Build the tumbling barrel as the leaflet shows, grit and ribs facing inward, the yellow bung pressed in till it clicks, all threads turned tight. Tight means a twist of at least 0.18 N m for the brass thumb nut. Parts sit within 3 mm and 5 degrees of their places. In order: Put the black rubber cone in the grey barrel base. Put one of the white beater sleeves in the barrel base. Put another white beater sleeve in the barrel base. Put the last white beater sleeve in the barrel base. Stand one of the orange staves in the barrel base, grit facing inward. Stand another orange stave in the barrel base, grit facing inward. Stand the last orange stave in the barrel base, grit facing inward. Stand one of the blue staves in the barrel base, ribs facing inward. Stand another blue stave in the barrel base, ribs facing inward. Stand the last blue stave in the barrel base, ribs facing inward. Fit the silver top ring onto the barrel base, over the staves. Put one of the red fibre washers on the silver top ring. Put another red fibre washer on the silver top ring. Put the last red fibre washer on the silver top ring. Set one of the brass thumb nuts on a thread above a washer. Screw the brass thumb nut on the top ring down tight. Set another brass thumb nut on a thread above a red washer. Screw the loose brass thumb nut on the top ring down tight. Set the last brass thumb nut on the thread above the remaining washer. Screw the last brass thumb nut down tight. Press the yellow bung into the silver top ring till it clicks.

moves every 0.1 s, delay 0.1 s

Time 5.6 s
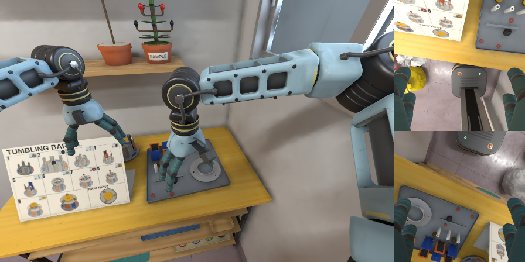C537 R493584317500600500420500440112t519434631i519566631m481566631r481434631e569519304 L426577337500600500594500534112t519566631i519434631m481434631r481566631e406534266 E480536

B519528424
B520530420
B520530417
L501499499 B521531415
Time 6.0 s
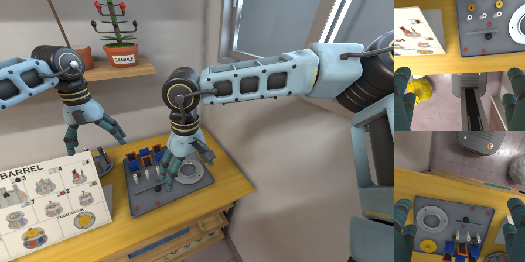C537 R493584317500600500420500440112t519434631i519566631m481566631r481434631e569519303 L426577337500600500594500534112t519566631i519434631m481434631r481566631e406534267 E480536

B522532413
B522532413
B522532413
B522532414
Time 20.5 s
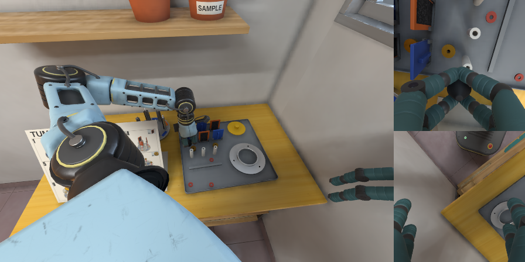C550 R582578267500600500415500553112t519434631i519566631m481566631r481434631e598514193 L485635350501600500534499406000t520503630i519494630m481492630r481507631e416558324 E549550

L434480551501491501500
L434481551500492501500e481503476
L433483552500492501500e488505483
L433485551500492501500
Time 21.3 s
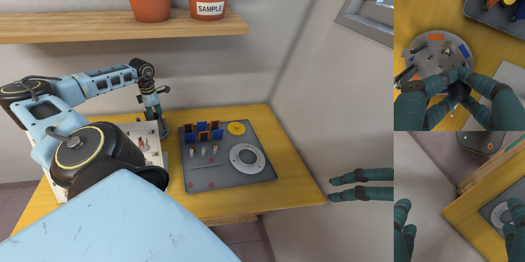C550 R582579267500600500415500553112t519434631i519566631m481566631r481434631e598514193 L447627380501600499550499413000t520503630i519494630m481492630r481507631e409559315 E549550

L475507518
L487505509501498501500
hold
hold
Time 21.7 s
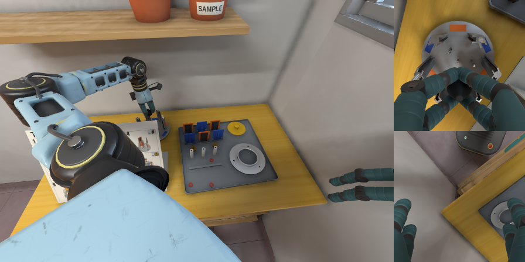C550 R582579267500600500415500553112t519434631i519566631m481566631r481434631e598514192 L441629385501600500552499415000t520503630i519494630m481492630r481507631e410558317 E549550

hold
hold
L499509498e501503501
L499520498501500501500e503503504
L499534498e506503508
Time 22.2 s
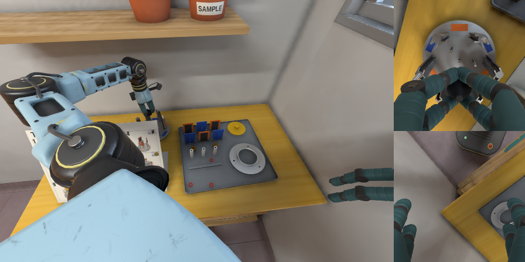C550 R582579267500600500415500553112t519434631i519566631m481566631r481434631e598514192 L441631385500600500553500415000t520503630i519494630m481492630r481507631e410559317 E549550

L500544498e509502511
L500547498e512501515
L500544498500500500500e513500515
L499536498e513498516
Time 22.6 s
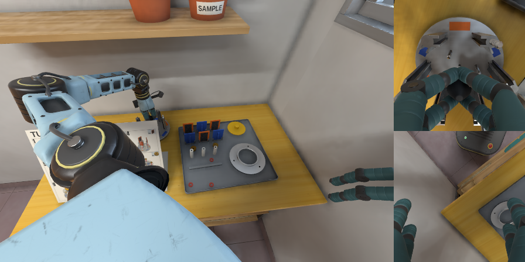C550 R582579267500600500415500553112t519434631i519566631m481566631r481434631e598514192 L441644385499600500553500415000t520503630i519494630m481492630r481507631e413559321 E549550

L499529498e512497513
L499519498
hold
L500503499
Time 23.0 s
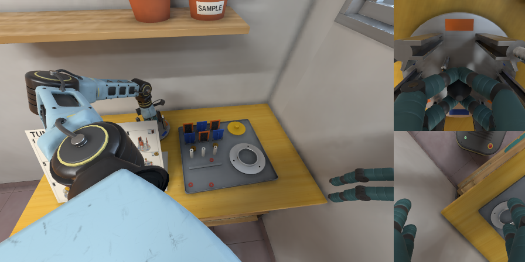C550 R582578267500600500415500553112t519434631i519566631m481566631r481434631e598514192 L440653385499600500552500415000t520503630i519494630m481492630r481507631e416558324 E549550

hold
hold
hold
L500503499
L500507499500499499500
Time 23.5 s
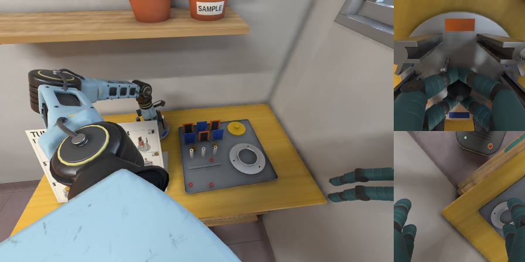C550 R582579267500600500415500553112t519434631i519566631m481566631r481434631e598514193 L441653385500600500553500415000t520503630i519494630m481492630r481507631e416558324 E549550

L500510499
L500511499
L500508499500500500500
hold
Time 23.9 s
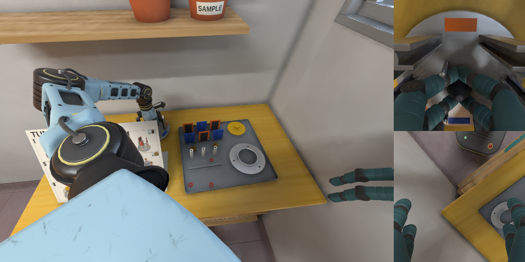C550 R582579267500600500415500553112t519434631i519566631m481566631r481434631e598514193 L441656385500600500553500415000t520503630i519494630m481493630r481507631e417558326 E549550

hold
hold
Li500513494m500512494
Lt499499498i500507496m500506496r500493496
Lt499509500i500495499m500496499r500504499
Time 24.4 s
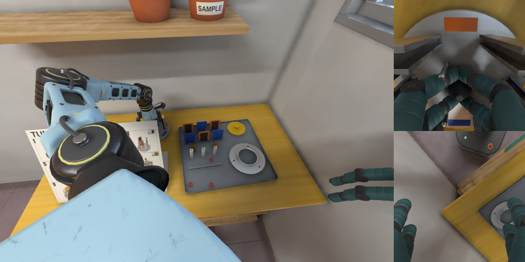C550 R582579267500600500415500553112t519434631i519566631m481566631r481434631e598514193 L440657385500600500553500415000t520503630i519494630m481493630r481507631e418558326 E549550

Lt499515501i500487501m500489501r500511500
Lt499516502i500486502m500488502r500512501
Lt499513502i500486502m500487502r500513502
Lt499510501i500488501m500490501r500510501
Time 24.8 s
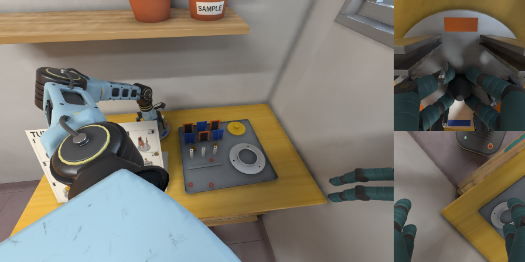C550 R582579267500600500415500553112t519434631i519566631m481566631r481434631e598514193 L440657385500600500553500415018t519518631i519484631m481483631r481517631e418558326 E549550

Lt499507501i500490501m500492501r500507501
L500500499
L500495499t500498499i500503499m500503499r500497499
L500490498t501493498i500512497m500511497r500489497
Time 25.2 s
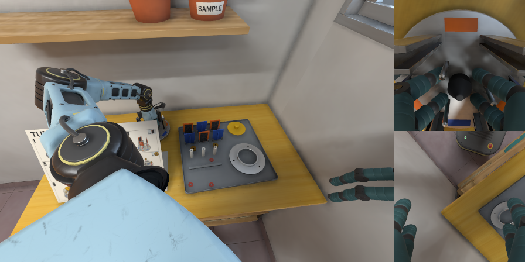C550 R582579267500600500415500553112t519434631i519566631m481566631r481434631e598514193 L440657385500600500553500415030t518522631i519477631m481478631r481522631e418558326 E549550

L500484499t501489497i500518495m500517495r500484495
L500480498r500486496
L500474498t500503502i500494502m500494502r500506502
L500471498i500488504m500488504
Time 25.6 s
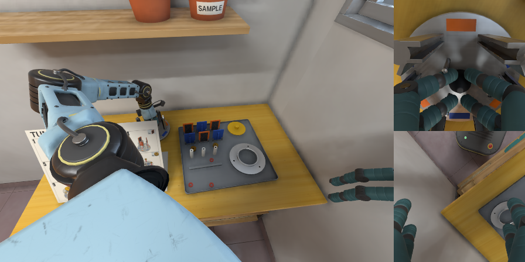C550 R582578267500600500415500553112t519434631i519566631m481566631r481434631e598514192 L441651385500600500553500415007t519514629i519491628m481491628r481509628e415558323 E549550

L500476499i500485504m500485504
Li500490503
L500493499i500498501m500498501
Li500502500m500502500
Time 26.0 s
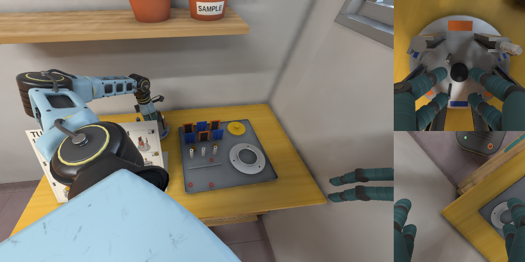C550 R582579267500600500415500553112t519434631i519566631m481566631r481434631e598514193 L441646385500600500553500415026t519519631i519477632m481477631r481519631e413558321 E549550

hold
Li500503499
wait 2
L500485498i500501500m500502500r500499501
L502471497i500501500r500499500
